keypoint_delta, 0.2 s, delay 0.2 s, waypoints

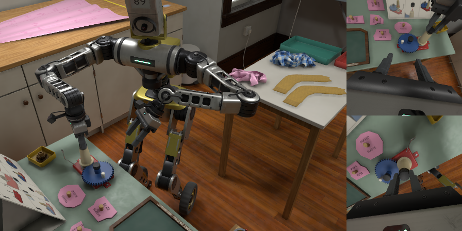R -353 796 909, 0 100 0, -45 0 89, 27. L -153 752 890, -62 73 -28, -41 0 91, 60. Base. Camera 931, 0 59 81, 100 0 0

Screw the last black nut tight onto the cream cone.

R500499500484500523514500479 L500500500 B500500500
